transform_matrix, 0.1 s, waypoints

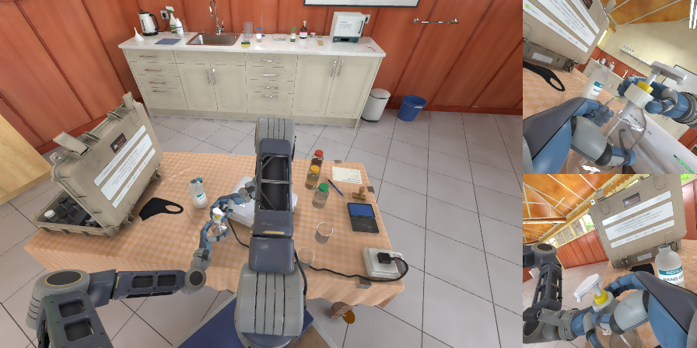R 561 -202 148, -43 84 -32, 89 45 0, 29, tips 12 20 104, 20 60 105, 5 62 105, -8 34 50. L 563 -204 81, 7 -99 -10, -100 -7 -1, 58, tips 13 -2 104, 18 -73 105, 4 -74 105, -10 -75 102. Camera 125 -52 829, 54 -44 -72, -63 -77 0
right matrix: -0.145 0.891 -0.430 0.561 0.288 0.454 0.843 -0.202 0.947 -0.002 -0.322 0.148; gripper: 0.029; thumb: 0.012 0.020 0.104; index: 0.020 0.060 0.105; middle: 0.005 0.062 0.105; ring: -0.008 0.034 0.050
left matrix: 0.000 -0.998 0.068 0.563 -0.102 -0.068 -0.992 -0.204 0.995 -0.007 -0.102 0.081; gripper: 0.058; thumb: 0.013 -0.002 0.104; index: 0.018 -0.073 0.105; middle: 0.004 -0.074 0.105; ring: -0.010 -0.075 0.102

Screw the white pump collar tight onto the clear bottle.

right matrix: 0.027 0.996 0.080 0.559 0.325 -0.084 0.942 -0.203 0.945 0.000 -0.326 0.147; gripper: 0.015; thumb: 0.013 0.033 0.100; index: 0.019 0.052 0.103; middle: 0.005 0.053 0.102; ring: -0.008 0.035 0.047
left matrix: 0.000 -0.997 0.074 0.564 -0.108 -0.073 -0.991 -0.203 0.994 -0.008 -0.108 0.080; gripper: 0.043; thumb: 0.014 -0.055 0.088; index: 0.017 -0.042 0.098; middle: 0.003 -0.055 0.101; ring: -0.010 -0.067 0.102
